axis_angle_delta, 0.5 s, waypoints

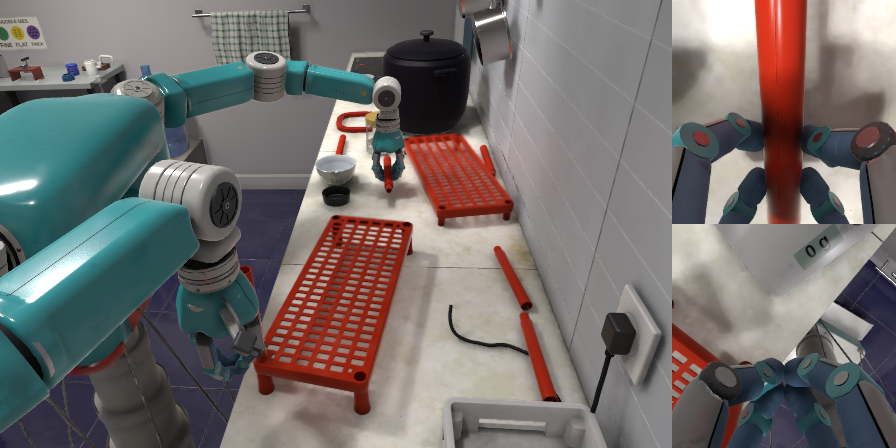R 325 -286 210, 0 1 -100, -97 26 0, 4, tips 0 -9 124, 9 0 123, 0 9 124, -9 0 124. L 561 495 52, 1 0 -100, 75 66 1, 25, tips 0 19 122, 20 0 122, 0 -20 122, -19 0 121. Base. Camera 472 -683 637, -4 85 -53, 100 1 -6

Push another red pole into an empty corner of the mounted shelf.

right position: 0.0 0.0 0.0; gripper: 0.3; thumb: 0.0 0.1 0.0; index: -0.1 0.0 0.0; middle: 0.0 -0.1 -0.1; ring: 0.1 0.0 -0.1
left position: 4.4 -3.7 4.0; rotation: 0.03 -0.55 -0.83 31.2; gripper: 1.0; thumb: 0.0 -2.7 -1.8; index: -3.7 0.0 -2.8; middle: 0.0 3.8 -2.9; ring: 3.5 0.0 -2.7
base: 0.0 0.0 0.0
